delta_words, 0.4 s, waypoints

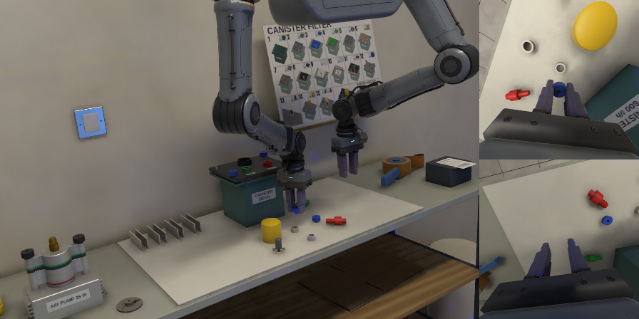R 307 513 1557, 0 100 0, -85 0 -52, 34. L 123 577 1443, 1 100 0, -82 1 57, 24. Base. Camera 651, -3 27 96, 100 9 0

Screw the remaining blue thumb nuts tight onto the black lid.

R right 0 cw 1 L left 36 up 67 away 16 tipnear 1 ccw 28 close 10 B500500500
